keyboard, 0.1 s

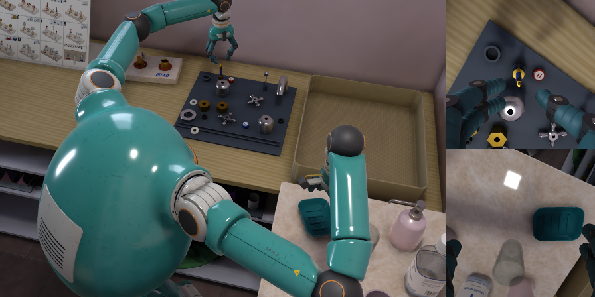R 255 933 677, 0 100 0, -19 0 98, 126, tips 0 -75 146, 12 74 147, -12 74 147. L 7 1063 1458, 1 100 5, 96 -3 28, 32, tips 0 25 145, 12 -24 146, -12 -24 147. Base. Camera 1187, 1 73 68, 100 -1 0

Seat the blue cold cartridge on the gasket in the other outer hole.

L> f9 w1
